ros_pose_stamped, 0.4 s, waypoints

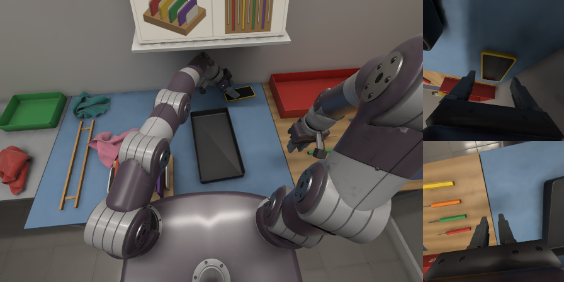R 292 -306 921, 1 0 -100, -6 100 0, 23. L 647 -137 850, 15 -62 -77, 98 22 1, 77. Base. Head -3 60. Camera 9 -5 1487, 49 -2 -87, -5 -100 0
right_pose: {position: {x: 0.2921, y: -0.3056, z: 0.9211}, orientation: {x: -0.031, y: 0.999, z: 0.001, w: 0.006}}
right_gripper: {position: 0.0234}
left_pose: {position: {x: 0.6467, y: -0.1370, z: 0.8504}, orientation: {x: 0.589, y: 0.732, z: -0.209, w: 0.271}}
left_gripper: {position: 0.0773}
base: {forward: 0.0000, left: 0.0000, turn_left: 0.000}
head: {pan: -0.051, tilt: 1.051}

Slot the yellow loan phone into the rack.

right_pose: {position: {x: 0.2919, y: -0.3055, z: 0.9211}, orientation: {x: -0.031, y: 0.999, z: 0.001, w: 0.006}}
left_pose: {position: {x: 0.6485, y: -0.1377, z: 0.8161}, orientation: {x: 0.589, y: 0.732, z: -0.209, w: 0.271}}
base: {forward: 0.0001, left: -0.0002, turn_left: 0.000}
head: {pan: -0.053, tilt: 1.048}
